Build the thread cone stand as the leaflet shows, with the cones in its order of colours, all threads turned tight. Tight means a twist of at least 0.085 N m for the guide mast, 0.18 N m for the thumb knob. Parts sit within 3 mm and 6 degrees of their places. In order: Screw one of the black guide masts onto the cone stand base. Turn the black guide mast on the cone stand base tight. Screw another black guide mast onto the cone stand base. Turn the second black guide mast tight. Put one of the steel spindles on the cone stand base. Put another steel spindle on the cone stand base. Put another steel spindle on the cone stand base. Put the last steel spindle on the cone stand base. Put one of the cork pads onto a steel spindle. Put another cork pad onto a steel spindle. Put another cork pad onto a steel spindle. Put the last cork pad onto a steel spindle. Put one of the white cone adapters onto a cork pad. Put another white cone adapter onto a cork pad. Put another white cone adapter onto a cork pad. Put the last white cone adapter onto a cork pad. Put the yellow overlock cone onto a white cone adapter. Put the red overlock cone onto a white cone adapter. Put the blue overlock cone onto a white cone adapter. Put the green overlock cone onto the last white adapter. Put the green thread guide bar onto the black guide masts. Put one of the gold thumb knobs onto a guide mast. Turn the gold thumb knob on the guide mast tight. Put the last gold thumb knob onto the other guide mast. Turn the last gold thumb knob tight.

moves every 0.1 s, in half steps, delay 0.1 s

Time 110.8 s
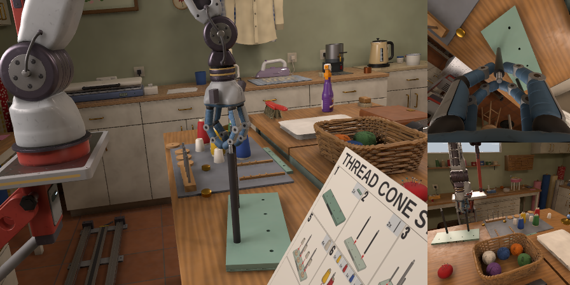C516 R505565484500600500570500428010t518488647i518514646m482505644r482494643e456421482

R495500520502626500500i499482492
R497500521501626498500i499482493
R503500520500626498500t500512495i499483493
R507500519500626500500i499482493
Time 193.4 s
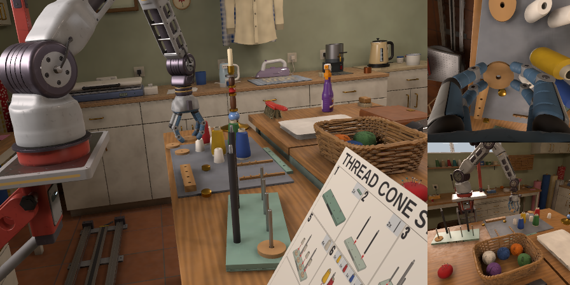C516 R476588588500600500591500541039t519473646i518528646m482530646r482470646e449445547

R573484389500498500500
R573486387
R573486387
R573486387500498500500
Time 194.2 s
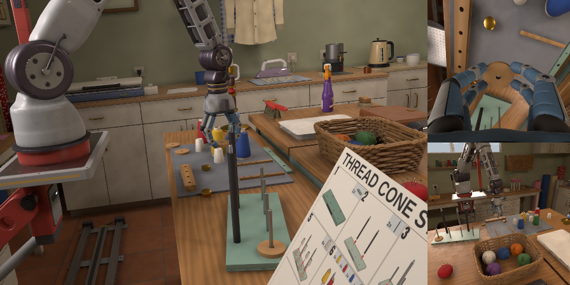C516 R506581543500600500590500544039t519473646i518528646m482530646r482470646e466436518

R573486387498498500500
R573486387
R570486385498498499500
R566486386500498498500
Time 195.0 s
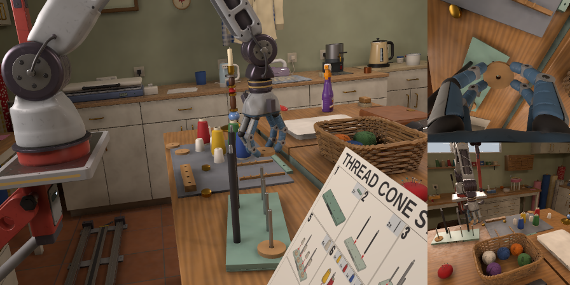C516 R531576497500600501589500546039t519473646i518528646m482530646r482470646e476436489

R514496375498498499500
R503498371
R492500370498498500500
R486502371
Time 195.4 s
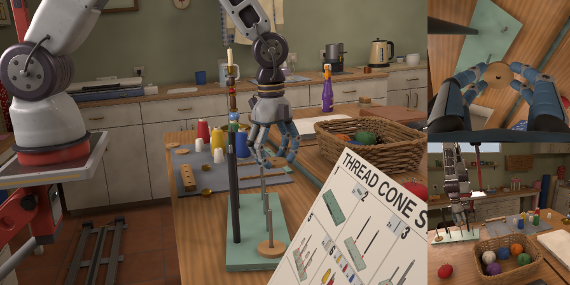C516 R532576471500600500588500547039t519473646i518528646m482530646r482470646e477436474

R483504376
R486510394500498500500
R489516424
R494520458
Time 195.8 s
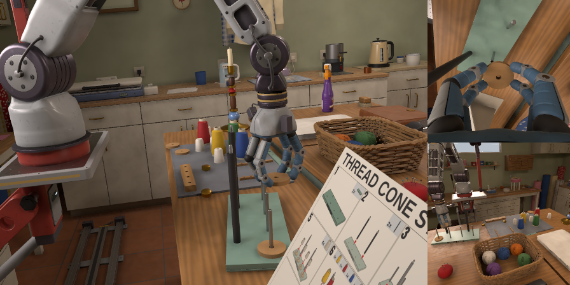C516 R529577450500600501588500548039t519473646i518528646m482530646r482470646e476437462

R498516482
hold
R500502500
hold
hold
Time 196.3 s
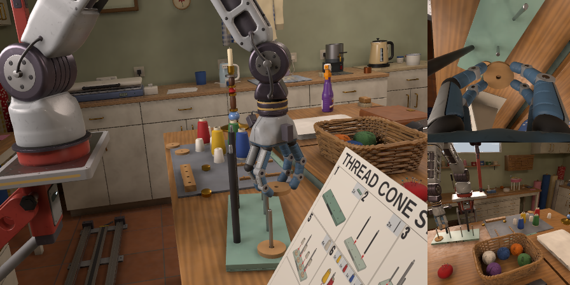C516 R529580448500600500588500548039t519473646i518528646m482530646r482470646e477439460

hold
Rt499506499i501491498m501490498r501511498
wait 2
R497500505i501491498m501490498r501510498
R493502512
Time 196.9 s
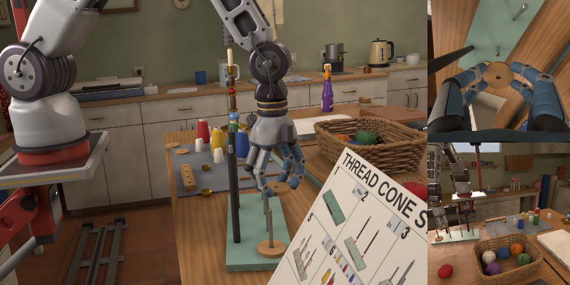C516 R529580448500600500588500548039t518472647i518528646m482530646r482470646e477439461

R486504526
R481506538
R480508536
R485512524
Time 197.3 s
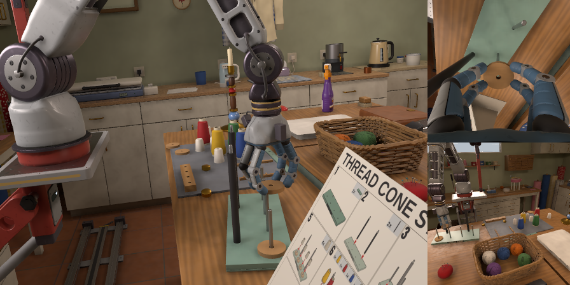C516 R525581454500600500588500548039t518472647i518528646m482530646r482470646e476437464

R493516512
R497522505
R498536500
R500554500
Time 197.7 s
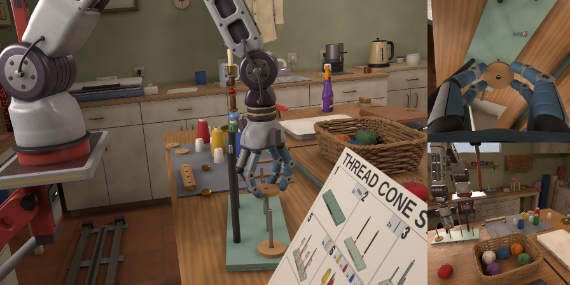C516 R524585456500600500588500548039t518472647i518528646m482530646r482470646e479440464

R498574500
R500584500
R500580500
R500564500
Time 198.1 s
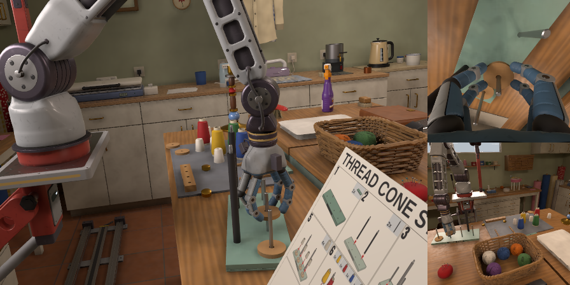C516 R524601456500600500588500548039t518472647i518528646m482530646r482470646e488451463

R500540500
R500522500
hold
hold
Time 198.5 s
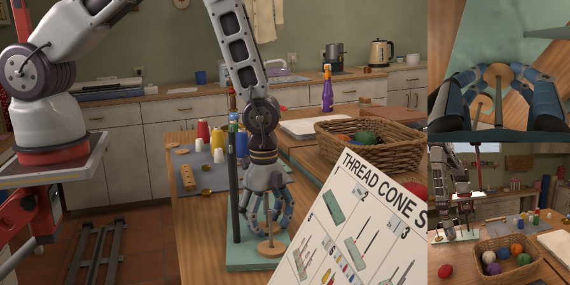C516 R524607456500600500588500548039t518472647i518528646m482530646r482470646e491455462

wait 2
R500502500t500504499i501494498m501492498r501508498
Rt500501500i500498500m500497500r500503500
Rt500499500i500501500m500501500r500499500
hold
Rt500499500i500501500m500501500r500499500
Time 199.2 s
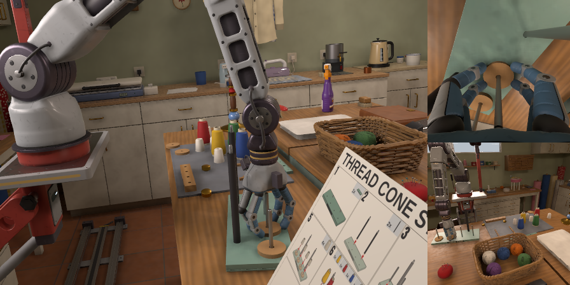C516 R524607456500600500588500548042t519471647i518529646m482531647r482469646e491455462

Rt500499500i500501500m500501500r500499500
R500498500t500497500i500503500m500503500r500497500
R500490500t500492500i500508500m500507500r500492500
R500466500t500491500i500509500m500508500r500492500
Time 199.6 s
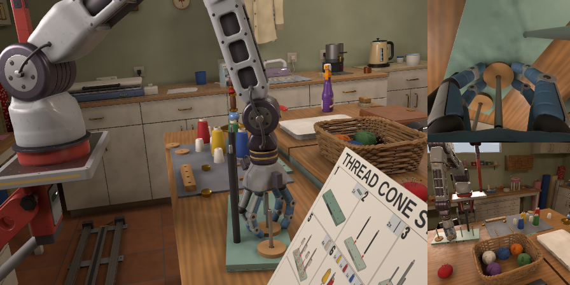C516 R524605456500600500588500548052t519465647i518534646m482536647r482464646e491455462

R500440500t500494500i500506500m500505500r500495500
R500406500t500498500m500501500r500499500
R500384500r500501500
R500368500
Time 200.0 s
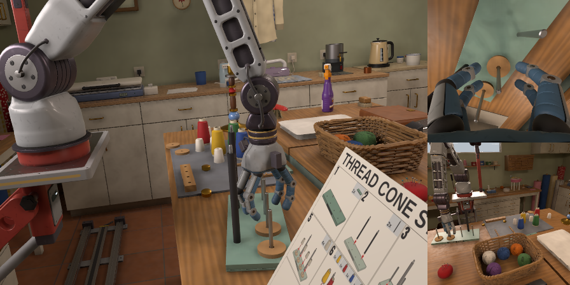C516 R524589456500600500588500548060t519462647i518537646m482539647r482461646e481442464

R500364500
R499364502
R498370507500502500500
R496384516500504500500
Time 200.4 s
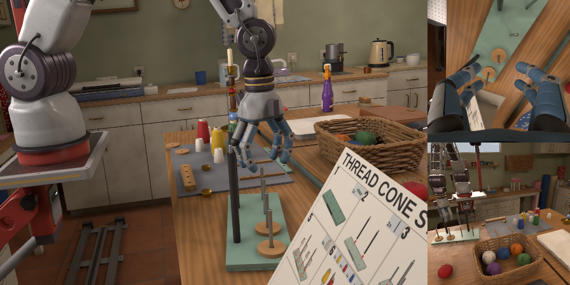C516 R524562456501600500588499548060t519462647i518538646m482538647r482462646e464427467

R490398527500506502500
R484422543500508502500
R478444561500512500500
R471474582500518500500
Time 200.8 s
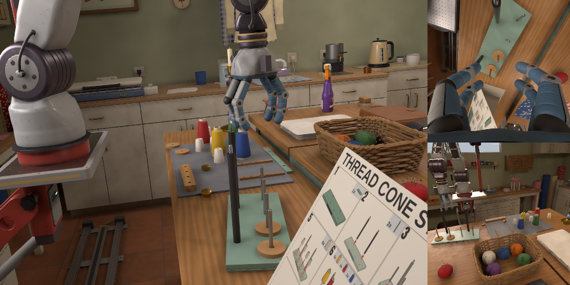C516 R521545464501600500590500543060t519462647i518538646m482538647r482462646e451419473

R465494598500520502500
R460514611500522502500
R458524620500524500500
R455532625502526500500
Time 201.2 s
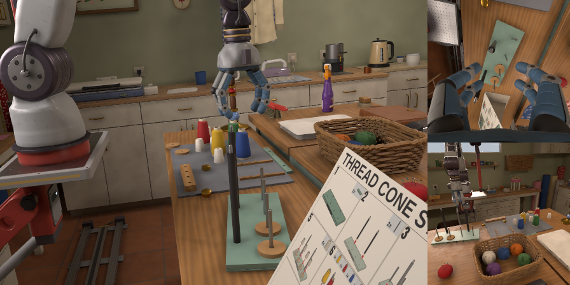C516 R513546486500600499596500528060t519462647i518538646m482538647r482462646e447416482

R455534627502526500500
R454536627502528500500
R454538627502528500500
R454538627502526501500
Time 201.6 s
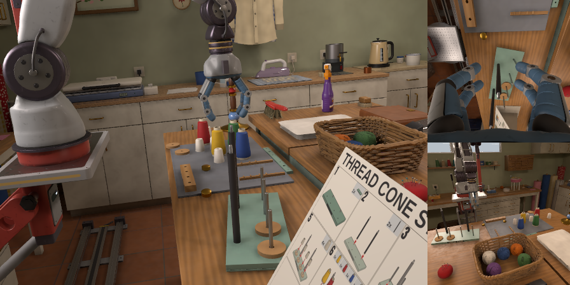C516 R504554511500600499600500510060t519462647i518538646m482538647r482462646e447417493

R455538627502526501500
R455542627502526501500
R455542625502526500500
R455544625502526500500
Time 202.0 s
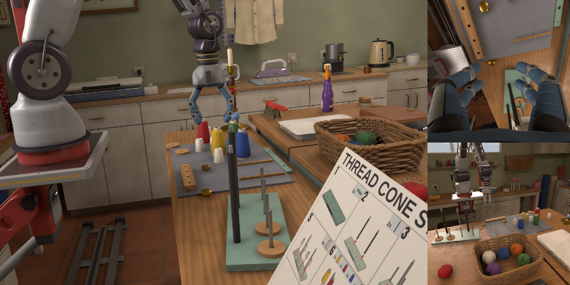C516 R494562536500600499600500492060t519462647i518538646m482538647r482462646e449421508

R455544625502528500500
R457546626502528500500
R455546625502526501500
R455546625502526501500
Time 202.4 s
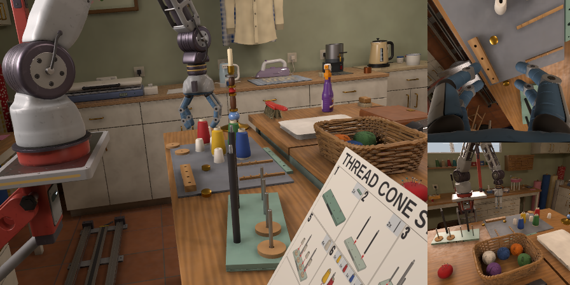C516 R484572564500600499596500471060t519462647i518538646m482538647r482462646e449429525

R455546625502528500500
R455546625502528500500
R455544625502526500500
R457544624502526501500
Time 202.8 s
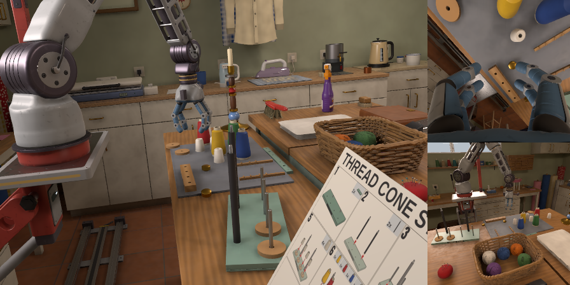C516 R475581590500600499589499454060t519462647i518538646m482538647r482462646e446439542

R456546622502526500500
R456546622502526500500
R455546618502526500500
R462550604502522501500
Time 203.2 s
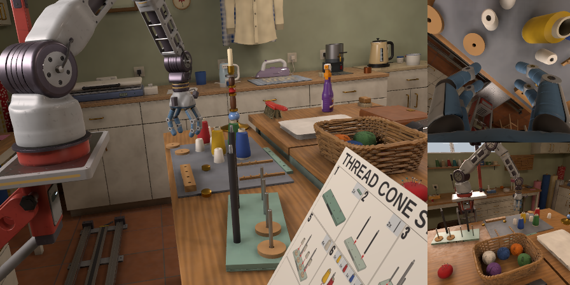C516 R467589611500600499580499440060t519462647i518538646m482538647r482462646e442453558

R469552584502518501500
R481550554500512500500
R489542530
R496530509502502500500
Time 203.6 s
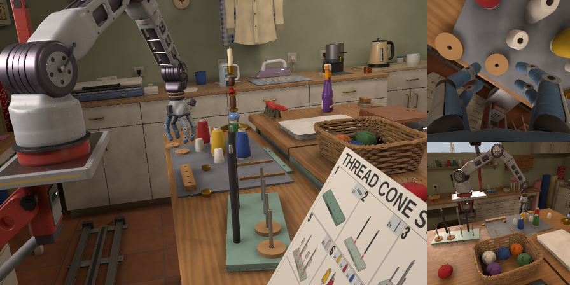C516 R463599624500600499574499433060t519462647i518538646m482538647r482462646e439465567

R500516502
hold
hold
hold
R500506500
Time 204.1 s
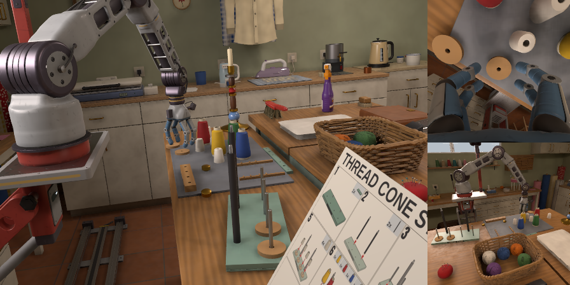C516 R463601624500600500574500433060t519462647i518538646m482538647r482462646e440466567

R500516500
R500534500
R502544500
R502538500
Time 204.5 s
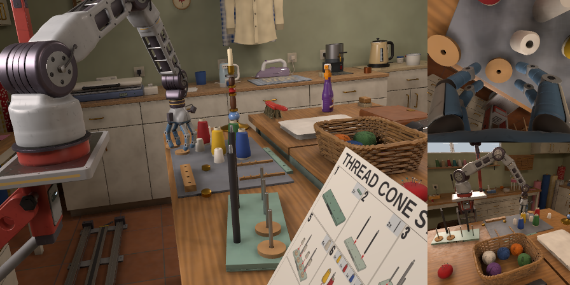C516 R463608624500600500574500433060t519462647i518538646m482538647r482462646e441470569

R500520500
R500506500
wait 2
Rt500504500i500497500m500497500r500504500
Rt500505500i500495500m500495500r500505500
